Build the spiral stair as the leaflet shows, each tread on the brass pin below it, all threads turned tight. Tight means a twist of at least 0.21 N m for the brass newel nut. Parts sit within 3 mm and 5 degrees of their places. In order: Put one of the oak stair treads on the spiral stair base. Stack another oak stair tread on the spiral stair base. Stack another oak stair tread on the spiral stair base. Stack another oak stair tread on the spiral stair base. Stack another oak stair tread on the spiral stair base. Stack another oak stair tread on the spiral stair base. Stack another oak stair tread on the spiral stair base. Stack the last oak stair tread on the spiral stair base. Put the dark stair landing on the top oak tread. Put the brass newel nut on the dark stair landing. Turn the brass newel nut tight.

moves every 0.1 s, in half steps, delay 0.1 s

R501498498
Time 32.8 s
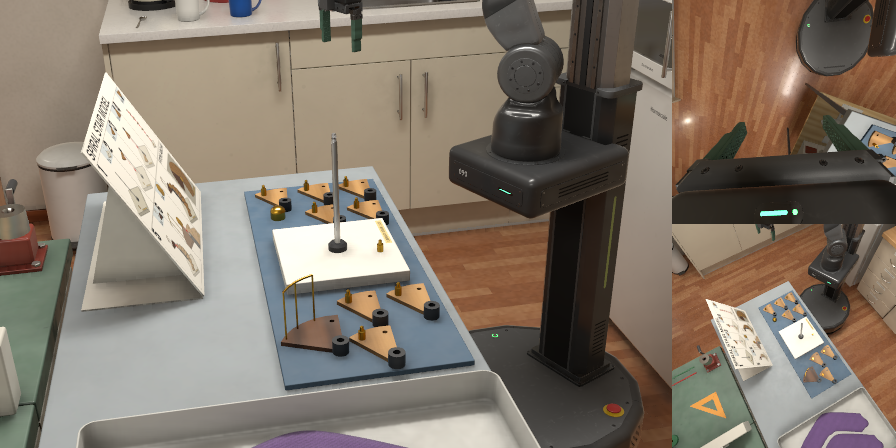C526 R498626743500600500556500417110e566522698

B502504500
B506514500
B511528500
B516541499
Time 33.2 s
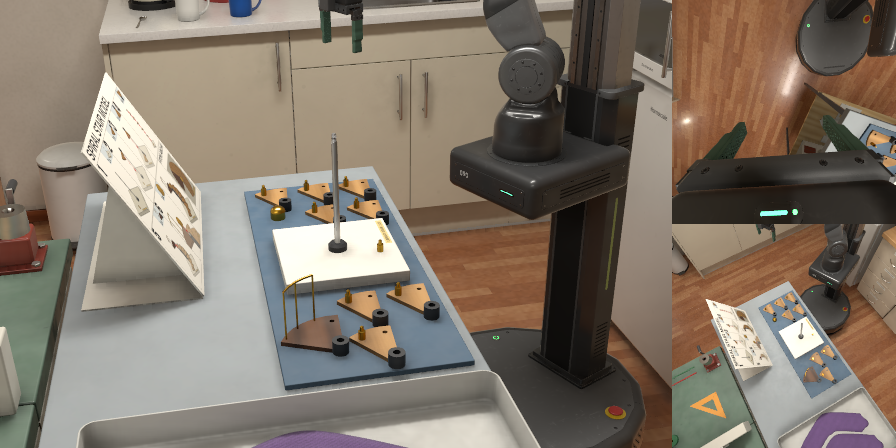C526 R499626737500600500556500417110e567522692

B520550499
B523554499
B523554500
B520550500
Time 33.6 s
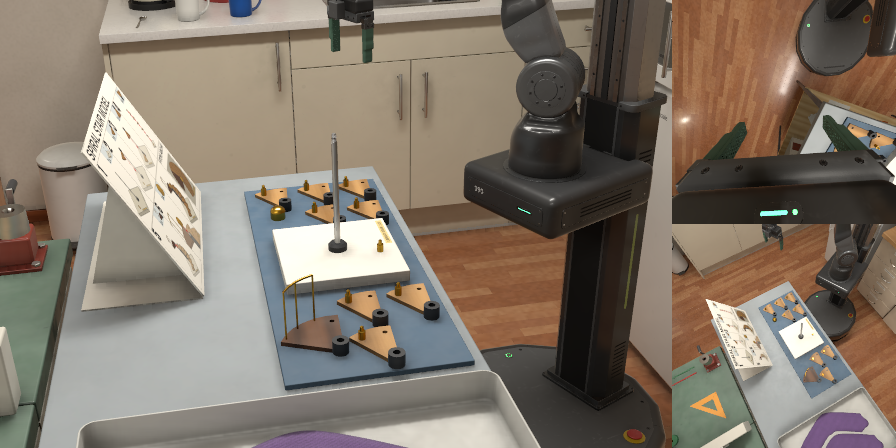C526 R504626713500600500556500417110e572522668

B517542499
B512530499
B507517500
hold
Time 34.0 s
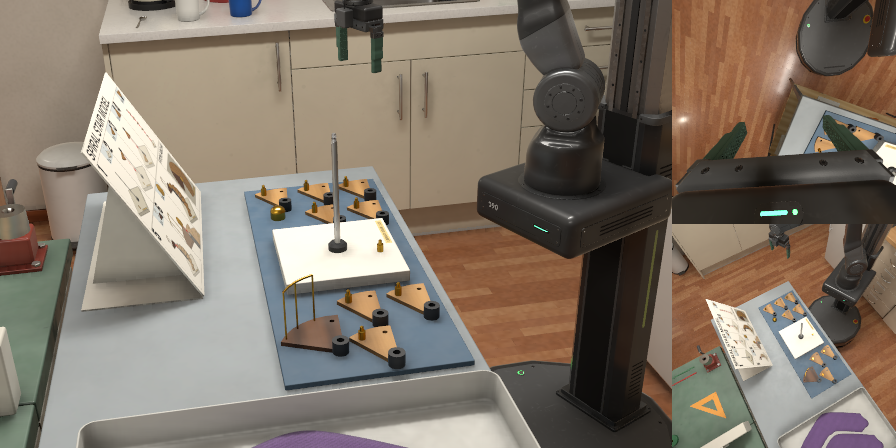C526 R508625698500600500556500417110e575522654

hold
hold
hold
hold
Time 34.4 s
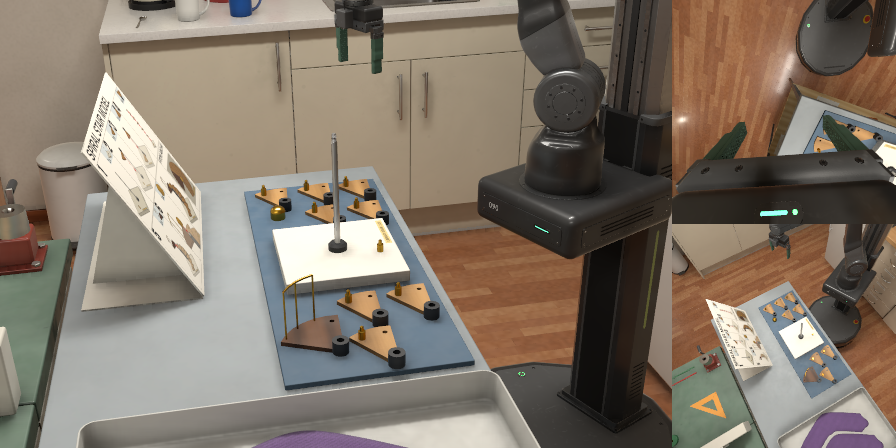C526 R507626699500600500556500417110e575522654

hold
hold
R497492475500502500460
R492484448500506500460
R488478425502508501460
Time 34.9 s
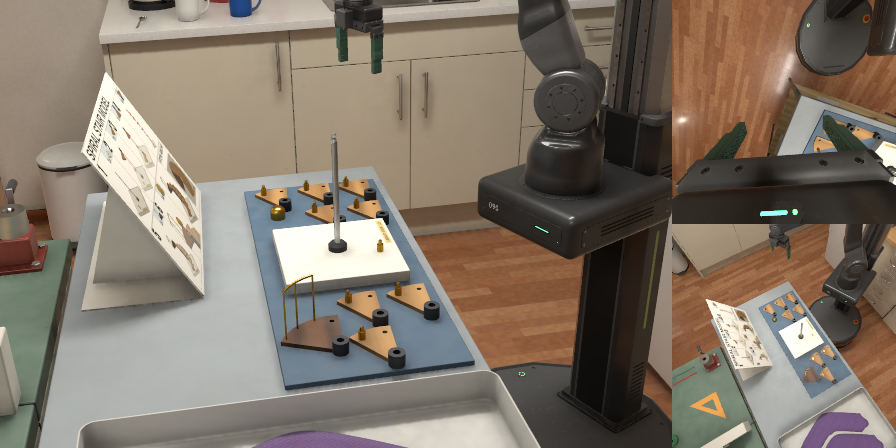C526 R507625696500600500555500417110e576521652

R486476413500510500500
R484472407500510500460
R482470402500512500460
R482470400499512502500
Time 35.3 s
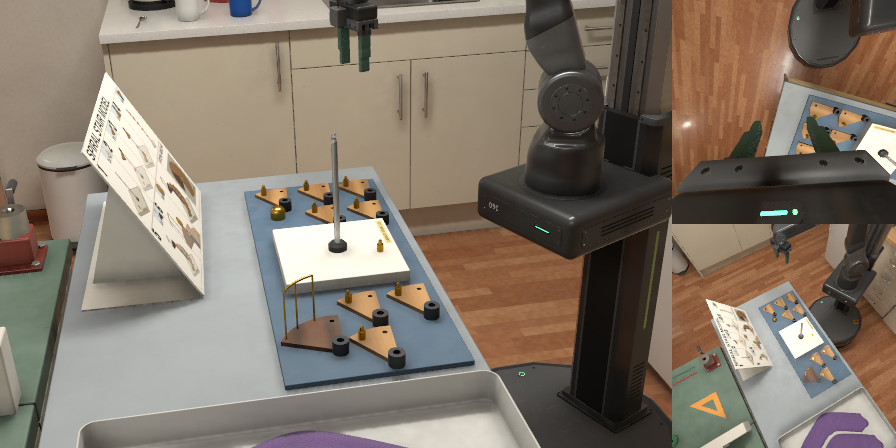C526 R503619677500600501549501413042e581520645

R482470400497512500500
R482470400498512499500
R482472400498510499500
R482472400499510502500
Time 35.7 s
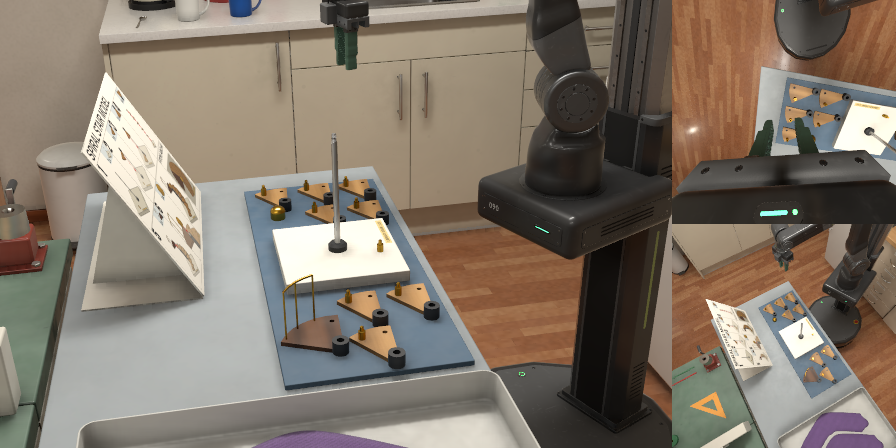C526 R499613656500600501541501409030e584519641

R483470401499512502500
R483470401499512502500
R482472400498512499500
R480472401498510499500
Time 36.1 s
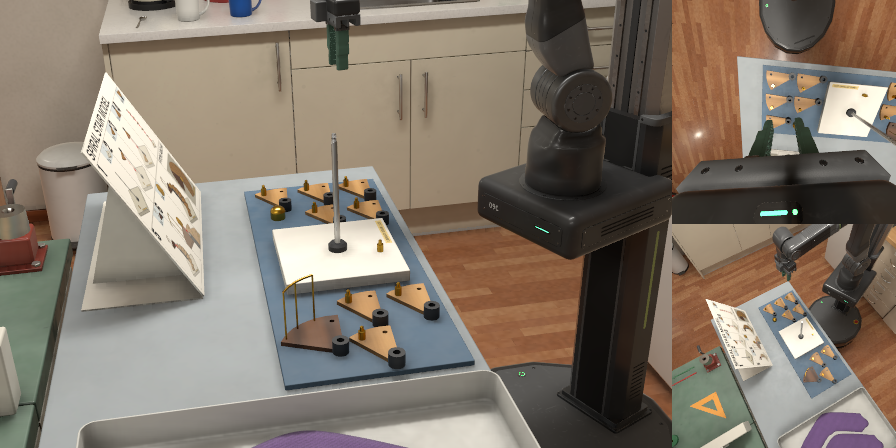C526 R496607634500600501533501406030e583520636

R480472401497510500500
R484472404499512502500
R484472409500510500500
R486476423498508499500
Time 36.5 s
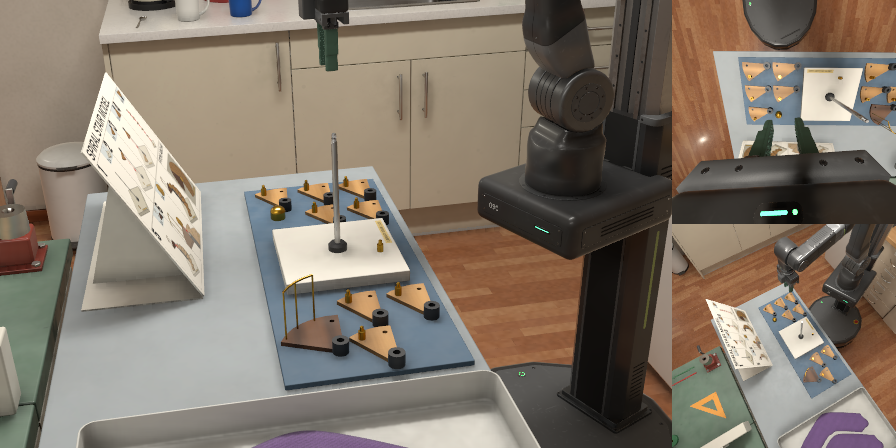C526 R492601613500600501525501403030e579521631

R490482441497506500500
R495490468499504502500
R500496490
hold
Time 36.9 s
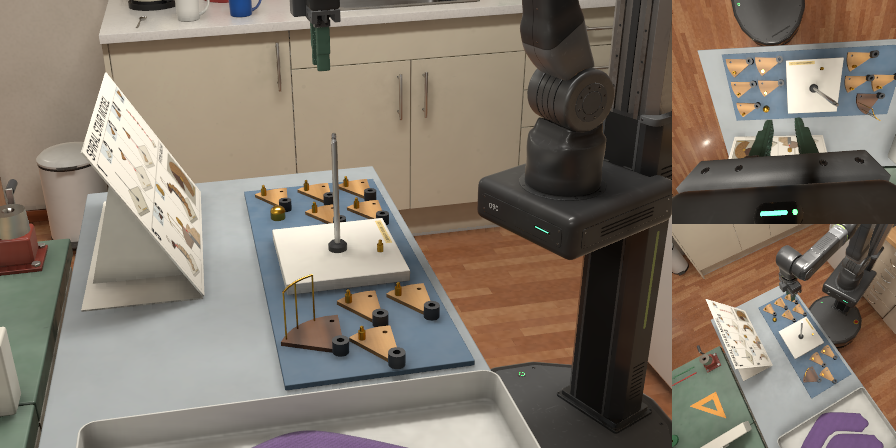C526 R489598603500600501521501402030e577522628

hold
hold
hold
R503498502
hold
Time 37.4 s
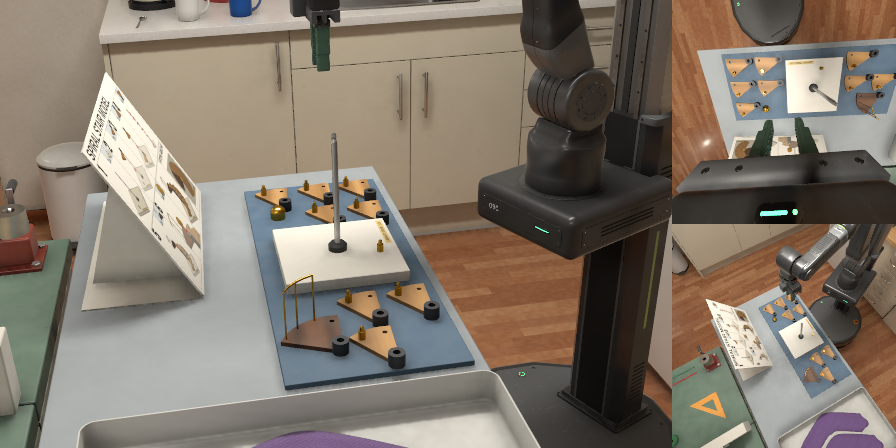C526 R490598603500600500521500402030e577522628

hold
hold
R499524507500494500500
R498552516500488500500
R494576524500484500500
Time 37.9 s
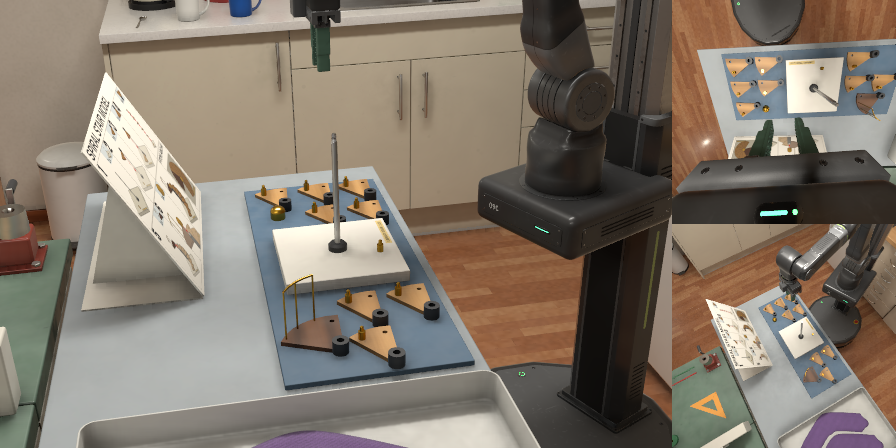C526 R489602604500600500524500403030e576522628

R494590528500482500500
R494600531500480500500
R492602529500478500500
R491602531500478500500
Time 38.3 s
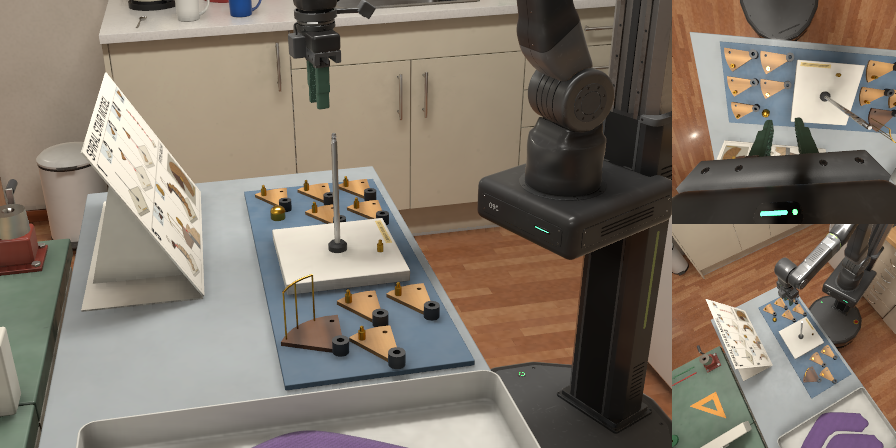C526 R488622610500600500537500407030e569525627

R492602529500478500500
R494602531499478502500
R492600529499478502500
R494596528502480501500
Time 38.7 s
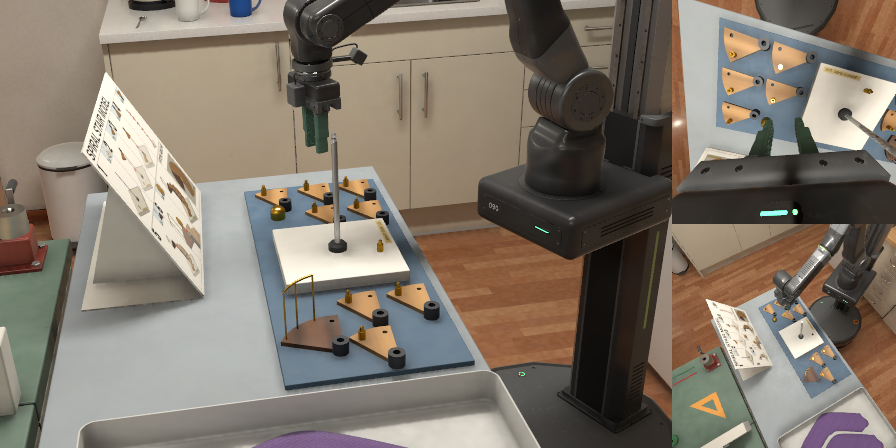C526 R485644616501600500552499415030e557530625

R494588524502482501500
R498570516499484502500
R501550511499488502500
R501526506
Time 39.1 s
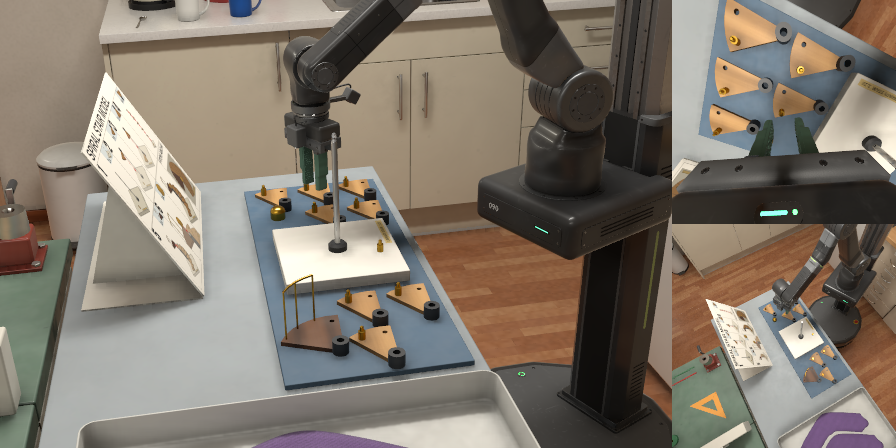C526 R484662621500600500563499422030e547536624

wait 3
R503498500
hold
hold
R503498500
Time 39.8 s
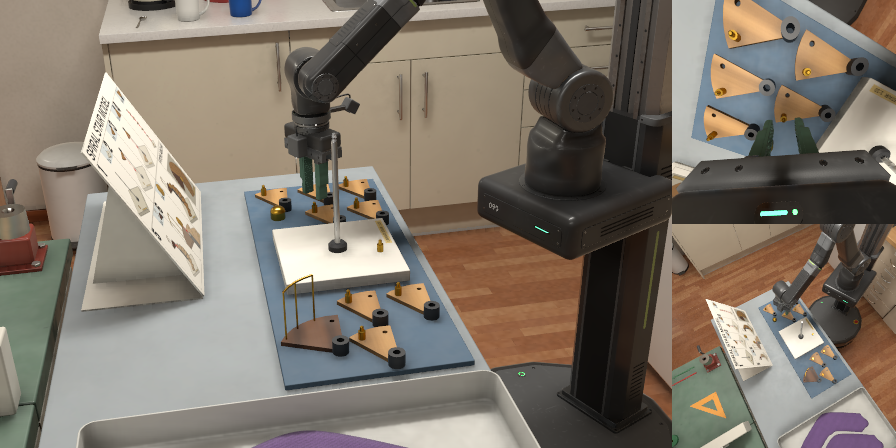C526 R484664621500600500564500423030e546536623

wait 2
R501518498500498500500
R501536498
R501540498
R503532500
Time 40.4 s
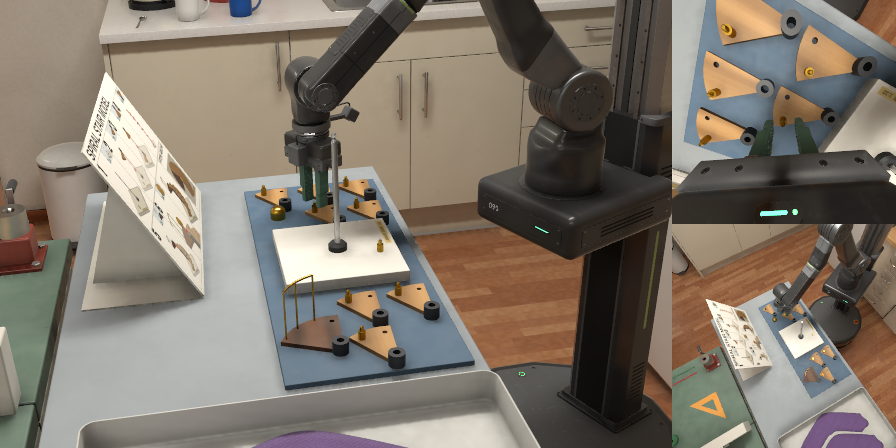C526 R484670621500600500565500424030e542539622

R503516500
R502504501
hold
hold
R503498500500500500470
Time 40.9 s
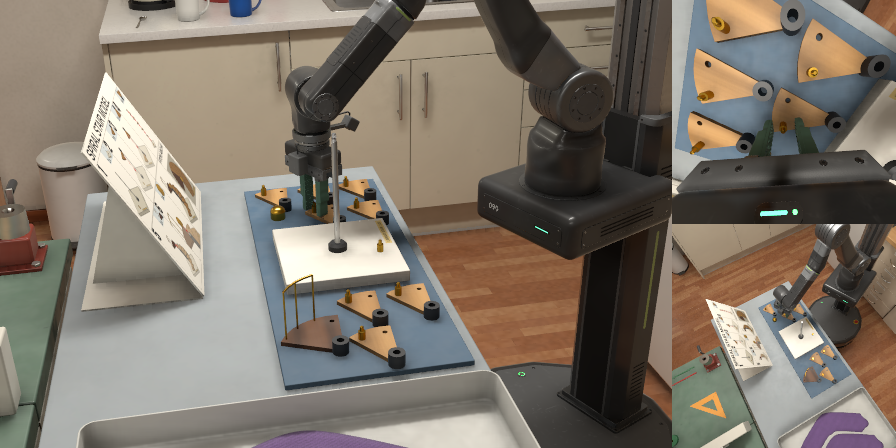C526 R484672621500600500565500424030e541540622

hold
hold
hold
hold
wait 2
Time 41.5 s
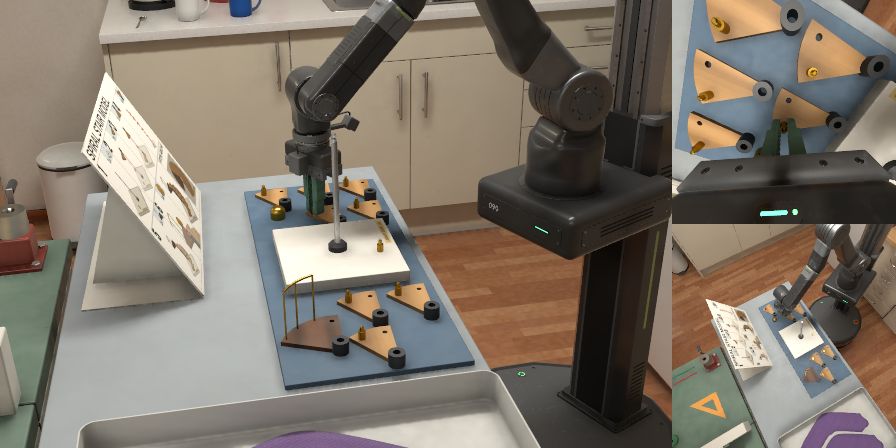C526 R484672621500600500565500424010e541540622

hold
R503474500
R503446500500506500500
R515426497500526500500
R528418494500548500500
R537414488500558500500
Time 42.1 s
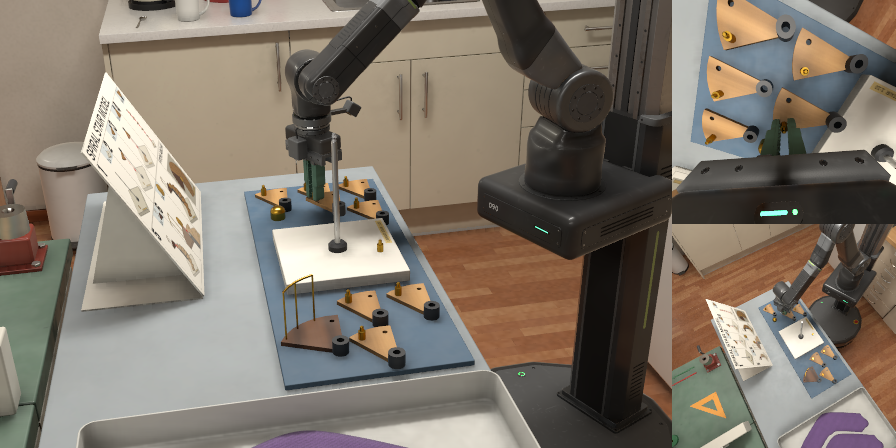C526 R486661620500600500554500416010e551533624

R539414485501562498500
R539416482501562498500
R542418479500562500500
R542418475500562500500
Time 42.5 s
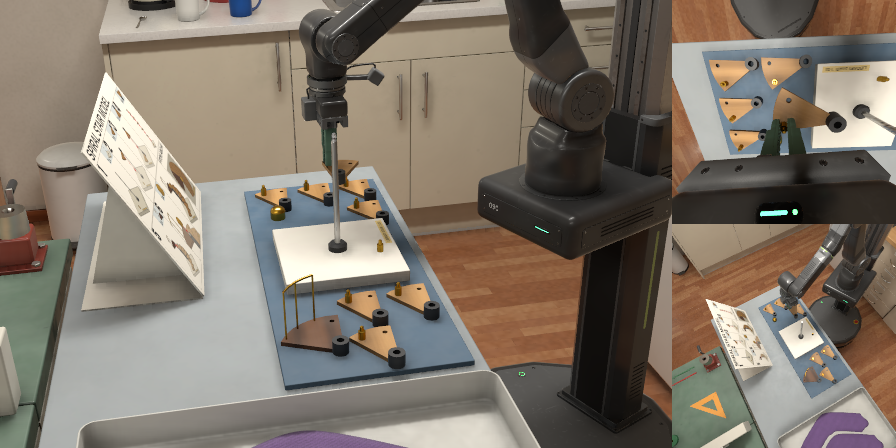C526 R493642617500600500511500401010e567525627

R543418470500562500500
R540422465500562500500
R541426461498562499500
R538428454498562499500
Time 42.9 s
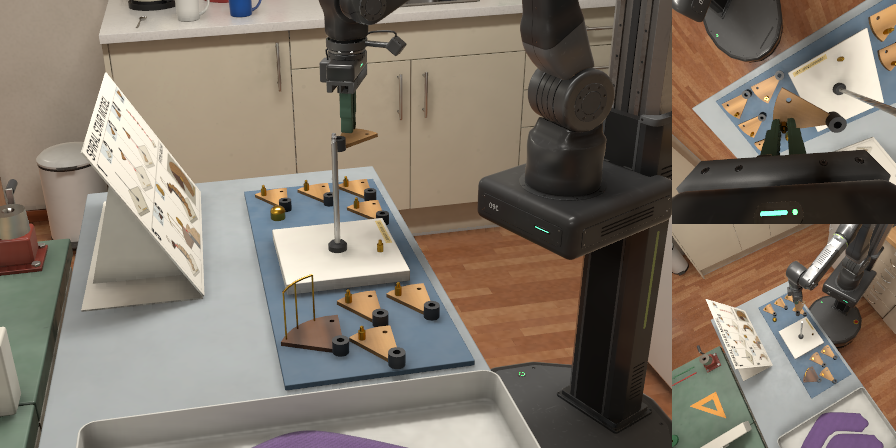C526 R502625610499600501466500406010e582520630

R537432445500562500500
R533442435500562500500
R528454425498560499500
R518476421498558499500
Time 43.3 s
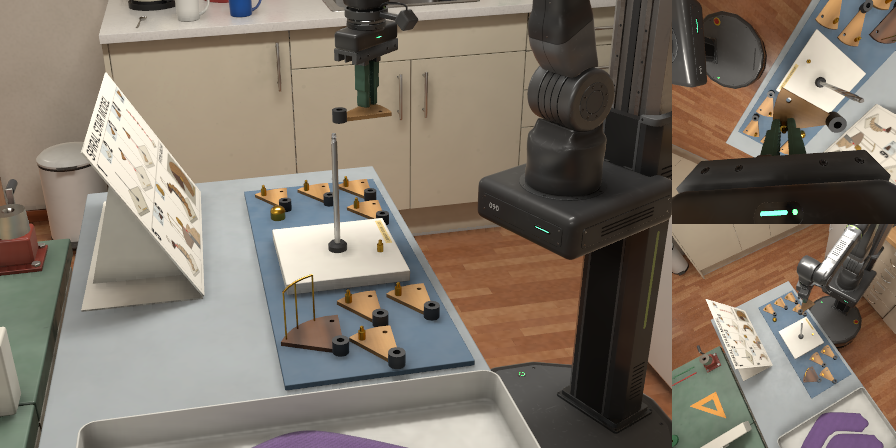C526 R510612597500600501427500431010e589519631

R510496422500556500500
R504514440500544500500
R500524464497530500500
R498518486497516500500
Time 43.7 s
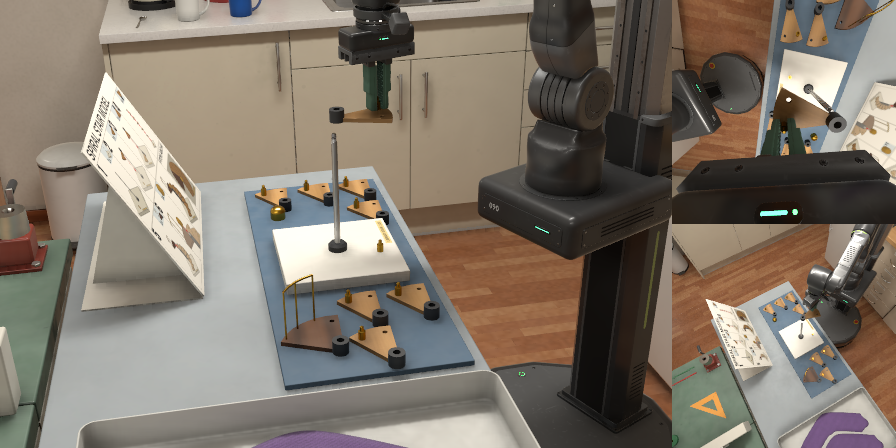C526 R512612583500600501408501461010e586520626

hold
hold
hold
R502500501
hold
